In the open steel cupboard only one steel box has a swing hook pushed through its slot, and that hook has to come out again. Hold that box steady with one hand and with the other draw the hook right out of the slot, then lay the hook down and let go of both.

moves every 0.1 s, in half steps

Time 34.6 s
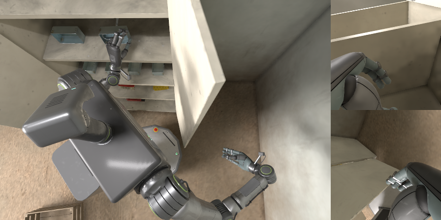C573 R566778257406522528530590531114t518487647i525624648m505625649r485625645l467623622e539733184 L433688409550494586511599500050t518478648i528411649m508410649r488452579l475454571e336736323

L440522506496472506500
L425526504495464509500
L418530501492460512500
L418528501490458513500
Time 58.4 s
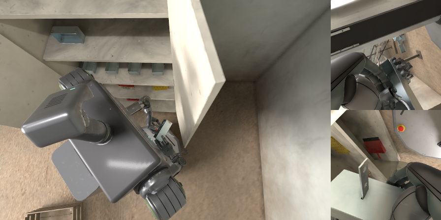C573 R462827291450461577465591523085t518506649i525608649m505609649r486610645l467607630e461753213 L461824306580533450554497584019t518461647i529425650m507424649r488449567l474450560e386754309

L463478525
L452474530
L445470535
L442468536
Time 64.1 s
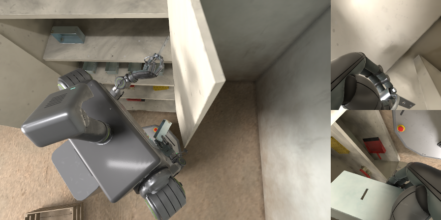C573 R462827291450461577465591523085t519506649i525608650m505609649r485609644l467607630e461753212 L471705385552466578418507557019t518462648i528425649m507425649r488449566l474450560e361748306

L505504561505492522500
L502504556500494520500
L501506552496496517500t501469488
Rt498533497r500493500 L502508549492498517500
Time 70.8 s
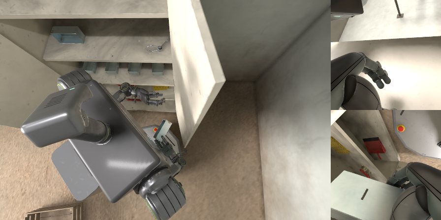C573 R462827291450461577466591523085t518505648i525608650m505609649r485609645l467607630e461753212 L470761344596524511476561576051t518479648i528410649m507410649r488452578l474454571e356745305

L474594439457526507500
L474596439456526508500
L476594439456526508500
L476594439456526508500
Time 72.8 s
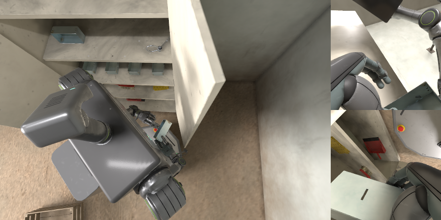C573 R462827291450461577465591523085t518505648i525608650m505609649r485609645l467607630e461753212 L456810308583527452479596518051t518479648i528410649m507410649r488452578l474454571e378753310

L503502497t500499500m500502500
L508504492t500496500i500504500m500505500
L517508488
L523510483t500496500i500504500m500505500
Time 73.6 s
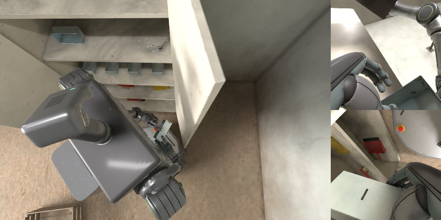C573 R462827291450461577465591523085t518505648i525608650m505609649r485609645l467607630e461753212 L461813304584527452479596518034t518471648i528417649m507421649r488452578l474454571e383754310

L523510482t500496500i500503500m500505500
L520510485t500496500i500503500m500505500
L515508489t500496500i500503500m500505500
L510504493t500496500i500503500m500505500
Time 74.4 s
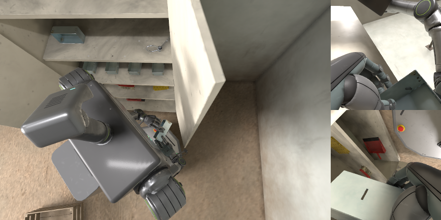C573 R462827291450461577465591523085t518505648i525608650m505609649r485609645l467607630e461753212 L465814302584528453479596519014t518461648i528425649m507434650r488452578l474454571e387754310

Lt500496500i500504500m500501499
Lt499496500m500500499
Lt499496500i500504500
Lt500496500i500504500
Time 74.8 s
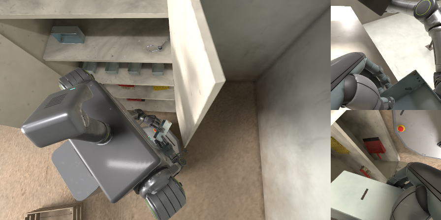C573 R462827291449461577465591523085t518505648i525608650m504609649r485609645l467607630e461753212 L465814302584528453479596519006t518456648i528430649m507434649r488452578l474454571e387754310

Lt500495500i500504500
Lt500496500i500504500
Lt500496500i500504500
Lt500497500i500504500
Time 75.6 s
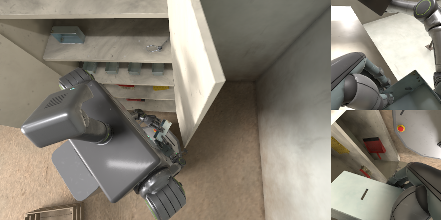C573 R462827291449461577466591523085t519505648i525608650m504609649r485609645l467607630e461753213 L465815302584528453479596519000t518450647i528434649m507435649r488452576l475453568e387754310

L499500503r500500497l501500497
Lr500500497l501500497
L498500501r500500497l500500497
Lr500499497l500500497
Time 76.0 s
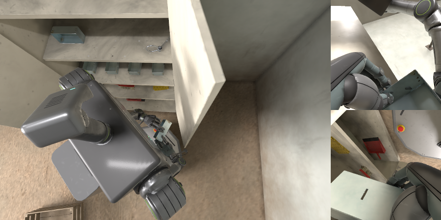C573 R462827291449461577466591523085t519505648i525608650m505609649r485609645l467607630e461753213 L465815302584528453479596519000t518449647i528434649m507435649r489452572l475453565e387754310

Lr500499497l500499497
Rt498517500i500490501m500495500r500497500 Lr500499497l500499497
Rt501500500i500499500m500499500r500499500
Rt500499500i500501500m500501500r500501500l500501500 Lt502480491r499499498l500499499
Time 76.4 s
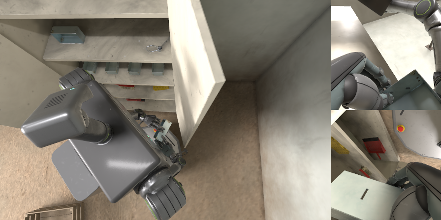C573 R462827291449461577466591523088t520504648i525609650m505609649r485609645l467607630e461753213 L465815302584528453479596519000t518449647i528434649m507435649r489451568l475452562e387754310

hold
Rt499500500i500501500m500501500r500501500l500501500
Rt499499500m500501500r500502500l500502499 Lr500498499l500499499
Rt499495500i500504500m500505500r500505500l500505498
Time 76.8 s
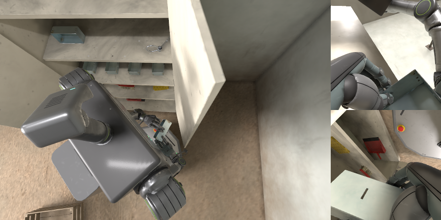C573 R462827291449461577466591523091t519502648i525611650m505612649r485612645l467609629e461753212 L465815302584528453479596519000t518450647i528435649m507435648r488449567l474450561e387754310

Rt500491500i500508500m500509500r500508500l500510496
Rt500489500i500512499m500510500r500509500l500510495
Rt500490499m500509500r500508500l500509495
Rt500494499r500506500
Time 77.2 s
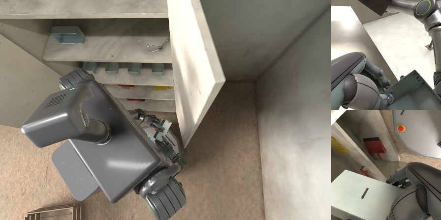C573 R462827291449461577466591524114t518490648i525624648m504623649r485622645l467620624e461753212 L465815302584528453479596519000t518450647i528435649m507436648r488449567l474450560e387754310

Rl500501500
hold
Rl500501500
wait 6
R502500495
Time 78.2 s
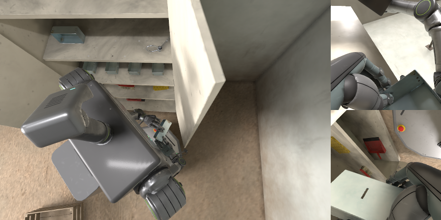C573 R462827291449461577466591524114t518488647i525624648m504625649r485625645l467622623e461753212 L465815302584528453479596519000t518450647i528435649m507436648r488449567l474450560e387754310

R506504489
R515510478
R524518466
R532524453
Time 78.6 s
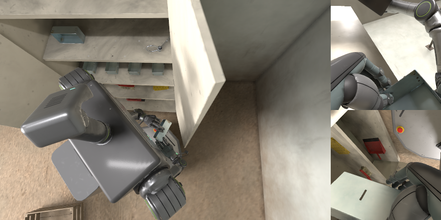C573 R464829288450461577466591524114t518488647i525624648m504625649r485625645l467622623e464753211 L465815302584528453479596519000t518450647i528435649m507436648r488449567l474450560e387754310

R537528445
R535526446 L498496501499498498500
R532524449 L493490505499496498500
R526520458 L485480511499490494500
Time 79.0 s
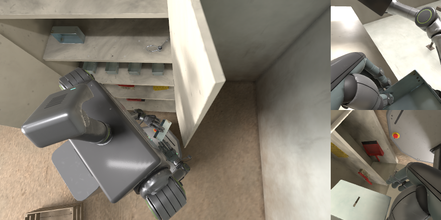C573 R469833280450461577465591524114t518488647i525624648m504625649r485625645l467622623e472754209 L465814302584527453479596518000t518450647i528435649m507436648r488449567l474450560e387754310

R520514470 L474468520500482491500
R512508482 L464452528501474487500
L452438536501466482500
L446426541500460480500
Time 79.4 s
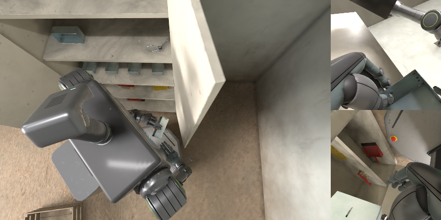C573 R472835276450461577466591524114t518488647i525624648m504625649r485625645l467622623e477755208 L461808307591522464483597517000t518450647i528435649m507436648r488449567l474450560e379752305

L442420542499456478500
L443416544500454480500
L443412544502454480500
L442410547502454480500
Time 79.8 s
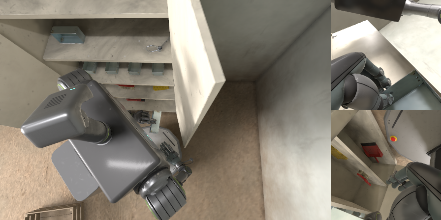C573 R472835275450461577466591524114t518488647i525624648m504625649r485625645l467622623e477755208 L452794315598513487489598514000t518450647i528435649m507436648r488449567l474450560e367747294

L442408547503452481500
L441406550501452482500
L439404550502452484500
L438400553502452484500
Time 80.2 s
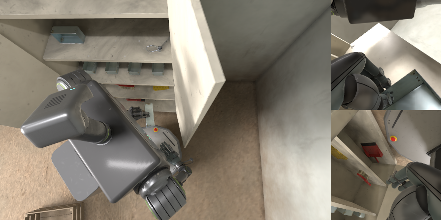C573 R472835275449461577466591524114t518488647i525624648m504625649r485625645l467622623e477755208 L442779324599504513495599513000t518450647i528435649m507436648r488449567l474450560e357740284

L439398555503450486500
L440394557502450488500
L440392558502450490500
L442390558503450492500
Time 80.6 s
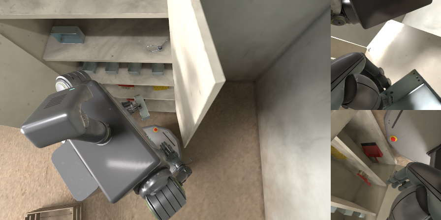C573 R472835275449461577466591524114t518488647i525624648m504625649r485625645l467622623e477755208 L432762335592498539497599513000t518450647i528435649m507436648r488449567l474450560e349731274

L445388559504450494500
L447388558502450495500t501480492i498511496
L449386559502450495500
L449386559503450497500
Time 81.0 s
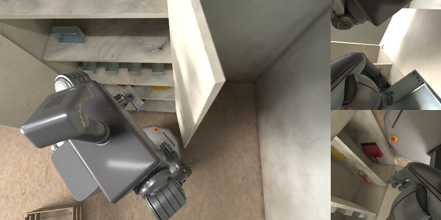C573 R472835275449461577466591524114t518488647i525624648m504625649r485625645l467622623e477755208 L423744345579495562496599514000t518450647i528436649m507436648r488449567l474450560e343721265

L452386560503452497500
L453386562505452496500
L456386565505454496500
L457386567505454496500
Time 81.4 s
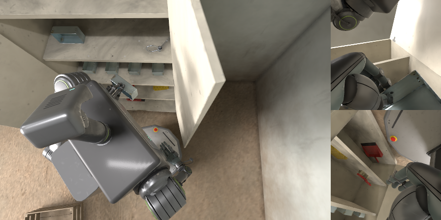C573 R472835275449461577466591524114t518488647i525624648m504625649r485625645l467622623e477755208 L415727355563493578494599514000t517451647i528436649m507436648r488449567l474450560e339714260

L460388569505456496500
L464390572506456493500
L468392577506458493500
L474398585507462491500
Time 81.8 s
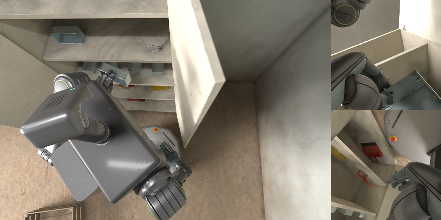C573 R472835275449461577466591524114t518488647i525624648m504625649r485625645l467622623e477755208 L407707368540489591493599515000t517451647i528436649m507436648r488449567l474450560e335712262

L481406597506464489500
L489420610503468488500
L496438622499470487500
L504456629495474489500
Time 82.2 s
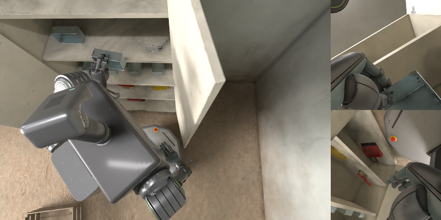C573 R472835275449461577466591524114t518488647i525624648m504625649r485625645l467622623e477755208 L403693386522486596496599516000t517451647i528436649m507436648r488449567l474450560e328719280

L509472636492476491500
L514484638487478495500
L517494641483480496500
L521502635480482500500
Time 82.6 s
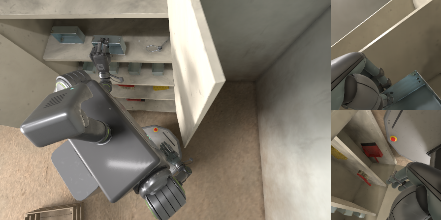C573 R472835276449461577466591524114t518488647i525624648m504625649r485625645l467622623e477755208 L403690408511491599499600509000t517451647i528436649m507436648r488449567l474450560e325727311

L521508628480484500500
L521510613480486500500
L517510595480488500500
L514508572483490501500
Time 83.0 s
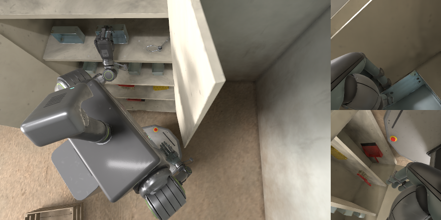C573 R472835276449461577466591524114t518488647i525624648m504625649r485625645l467622623e477755208 L406692426504501600499600499000t517451647i528436649m507436648r488449567l474450560e327728335

L510506548487494501500
L507502527
L504500514
hold
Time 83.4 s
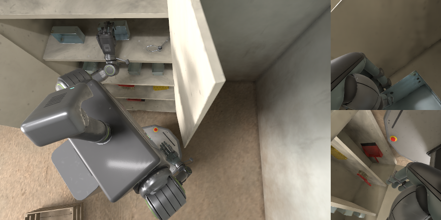C573 R472835276449461577466591524114t518488647i525624648m504625649r485625645l467622623e477755208 L407694434501508600499600492000t517451647i528436649m507436648r488449567l474450560e328727343

L502498499500498500500
hold
hold
L501496497
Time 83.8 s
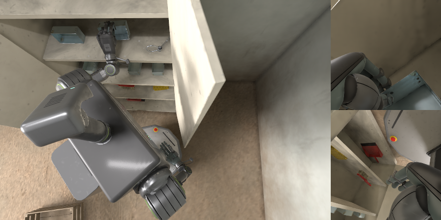C573 R472835276449461577466591524114t518488647i525624648m504625649r485625645l467622623e477755208 L407694434500508600499600492000t517451647i528436649m507436648r488449567l474450560e329728343

hold
hold
R501500497
R501502497 L502494495
hold
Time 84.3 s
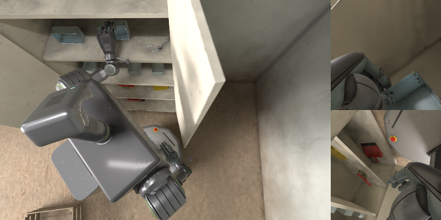C573 R472835276449461577466591524114t518488647i525624648m504625649r485625645l467622623e477755208 L407694435500508600499600492000t517451647i528436649m507436648r488449567l474450560e329728343

hold
hold
L499498498
hold
hold
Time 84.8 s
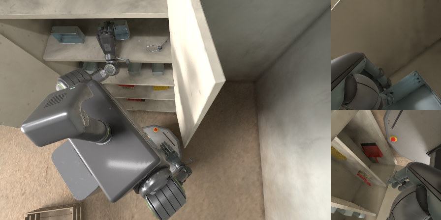C573 R472835276449461577466591524114t518488647i525624648m504625649r485625645l467622623e478755209 L407693434500508600499600492000t517451647i528436649m507436648r488449567l474450560e329728343

L501502497500502500500
L502508499500504500500
L500514500501506502500
L499518498501506502500
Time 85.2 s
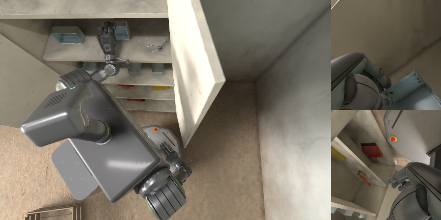C573 R472835276449461577466591524114t518488647i525624648m504625649r485625645l467622623e478755209 L407695435502508600499600492000t517451647i528436649m507436648r488449567l474450560e328727343

L499518492
L498518486500504500500
L499512483
L500506480
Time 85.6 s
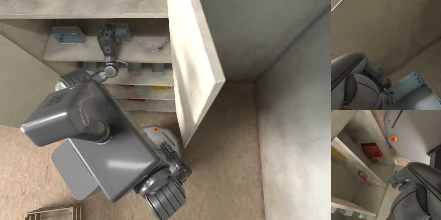C573 R472835276449461577466591524114t518488647i525624648m504625649r485625645l467622623e478755209 L407698433504508600498600492000t517451647i528436649m507436648r488449567l474450560e327728339

L502502484
L502502488
L501500493
hold
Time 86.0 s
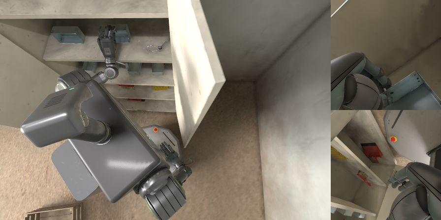C573 R472835275449461577466591524114t518488647i525624648m504625649r485625645l467622623e478755209 L407698431505508600498600492000t517450647i528436649m507436648r488449567l474450560e328729336

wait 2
Lt501490497i499506498m500504498
Lt500501500i500501500m500501500
Li500499500m500499500
hold
Lt500500499i500499500m500499500
Lt500501500i500499500m500499500
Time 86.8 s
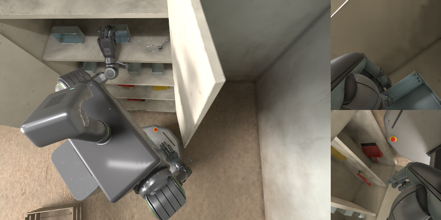C573 R472835276449461577466591524114t518488647i525624648m504625649r485625645l467622623e478755209 L407699431505508600498600492001t517452647i528434649m507434649r488449567l474450560e328729336

Lt500505500i500495500m500495500r500500501l500500501
Lt500510501i500491500m500491500r500500504l500501502
Lt500512500i500489500m500489500r500501505l501503506
Lt501512500i500492500m500491500r500504506l501502504
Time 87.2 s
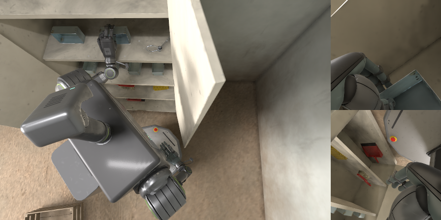C573 R472835276449461577466591524114t518488647i525624648m504625649r485625645l467622623e477755209 L407699431505508600498600492019t517462648i528425649m507425649r488449570l474452563e328729336

Lt501507500m500496500r500503505l501501506
Lt500503500r500501505l501501505
Lr500499504
Lr500500502
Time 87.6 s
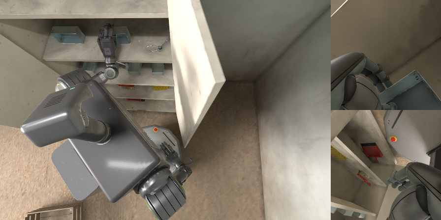C573 R472835276449461577466591524114t518488647i525624648m504625649r485625645l467622623e477755209 L407699431505508600498600492030t518469648i528421649m507421649r488452577l475454570e328729336

Lr500500501l500500501
Lr500500501
L500498496
L500500489
L499500478
L498500466
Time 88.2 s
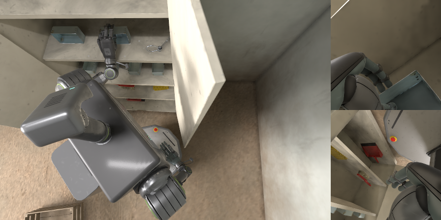C573 R472835276449461577466591524114t518488647i525624648m504625649r485625645l467622623e477755209 L407699430505508600498600492030t518469648i528421649m507421649r488452579l475454571e328729335

L498500455
L499500448
L495498443503498501500
L487494440503496503500
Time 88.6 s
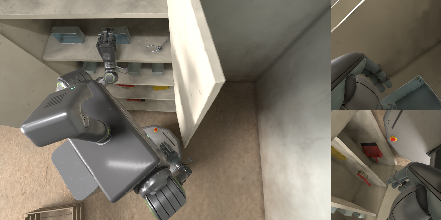C573 R472835276449461577466591524114t518488647i525624648m504625649r485625645l467622623e477755209 L406699424504508600498600492030t518469648i528421649m507421649r488452579l475454571e330731324

L476484439508490503500
L462474438514484503500
L450462441521478504500
L444452446528472503500
